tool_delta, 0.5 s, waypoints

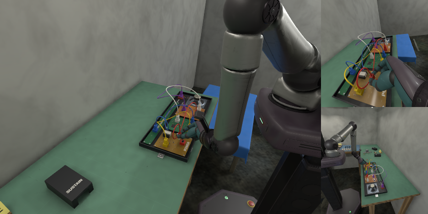R 104 494 584, -68 65 34, 44 -2 90, 4, tips 16 33 124, 16 60 125, 7 45 63, -10 43 56, -22 42 51. Base. Camera 557, 2 53 85, 100 -4 0

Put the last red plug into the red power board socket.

R490501506498461496496t500505499i501494498m500500501r500499501l501499501 B500500500
